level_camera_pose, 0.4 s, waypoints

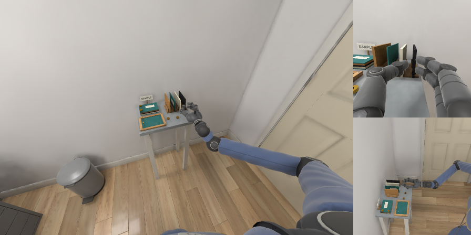R 73 510 726, -32 0 95, 95 0 32, 16, tips 0 -20 176, 15 18 178, -15 18 178. Base. Camera 588, 0 65 76, 100 0 0
R518627432468500595595500532016t500500500i500500500m500500500 B500500500

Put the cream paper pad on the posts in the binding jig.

R510630431469500595595500531016i500501500m500501500
